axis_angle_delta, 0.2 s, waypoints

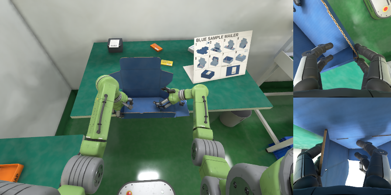R 607 -107 32, 32 75 -58, -93 36 -5, 70, tips 18 -42 147, 18 44 146, -18 43 146, -18 -42 147. L 520 98 68, 18 -14 -97, -76 61 -23, 53, tips 18 39 147, 18 -31 146, -18 -33 146, -18 36 147. Base. Camera 104 -4 717, 60 -3 -80, -5 -100 0

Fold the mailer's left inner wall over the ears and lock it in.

right position: -0.5 0.2 -1.6; rotation: -0.83 -0.51 0.23 1.4; gripper: 7.2; thumb: 0.1 0.2 0.0; index: 0.0 0.4 0.2; middle: 0.0 0.0 0.0; ring: 0.0 0.4 -0.1
left position: -0.1 0.3 1.7; rotation: -0.48 -0.68 0.55 11.7; gripper: 5.4; thumb: 0.0 -0.1 0.0; index: 0.0 -0.1 0.0; middle: 0.0 0.0 0.0; ring: 0.0 -0.2 0.0
base: 0.0 0.0 0.0
